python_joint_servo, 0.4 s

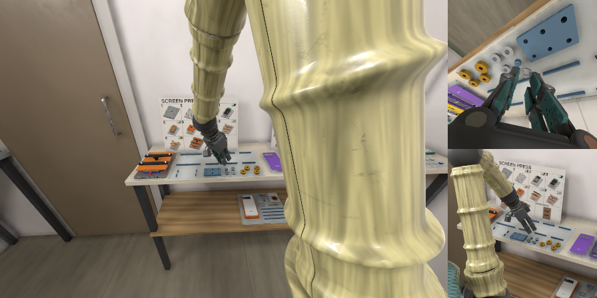R joints 163 -6 -12 122 -26 -36 90, 614 -389 61, 10 -43 -90, 98 20 1, 21. Torso joints 409. Base. Head -35 28. Camera 125 -53 433, 72 -50 -48, -57 -82 0
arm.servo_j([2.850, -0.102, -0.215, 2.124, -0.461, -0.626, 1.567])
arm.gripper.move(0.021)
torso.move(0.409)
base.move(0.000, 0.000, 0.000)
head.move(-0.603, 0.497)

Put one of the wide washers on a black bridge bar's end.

arm.servo_j([2.756, -0.184, -0.143, 1.918, -0.311, -0.840, 1.706])
arm.gripper.move(0.015)
torso.move(0.408)
